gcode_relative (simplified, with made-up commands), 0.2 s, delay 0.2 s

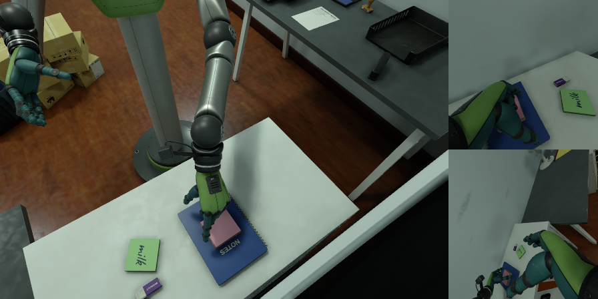R 535 -184 289, 68 70 -21, 60 -70 -40, 96, tips 15 -12 123, 21 106 124, 4 106 125, -13 107 122, -28 104 102. L 798 76 72, 11 -39 -91, -96 -27 -1, 65, tips 15 7 124, 15 -102 125, 6 -43 74, -10 -40 64, -22 -39 59. Camera 1031 86 714, -54 14 -83, 23 97 1

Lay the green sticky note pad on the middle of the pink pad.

T2 G91 G1 X-15.1 Y-41.7 Z-3.9 A0.7 B0.6 C-3.8 S64.4
